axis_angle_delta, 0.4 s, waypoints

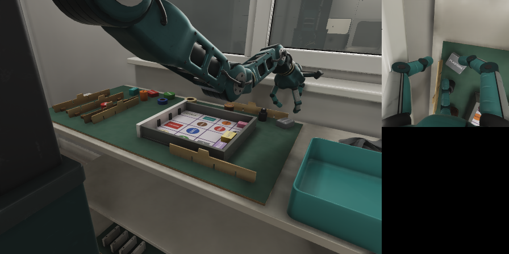R 764 -162 98, 35 -16 -92, -84 39 -38, 60, tips 0 -38 153, 34 20 152, -33 19 152. Base. Camera -161 -275 407, 77 46 -43, 52 -86 1

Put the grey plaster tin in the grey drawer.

position: 0.2 -0.1 -6.0; rotation: -0.54 0.63 0.55 0.9; gripper: 6.2; thumb: 0.0 -0.1 -0.1; index: 0.0 0.0 0.0; middle: 0.0 0.0 0.0
base: 0.0 0.0 0.0
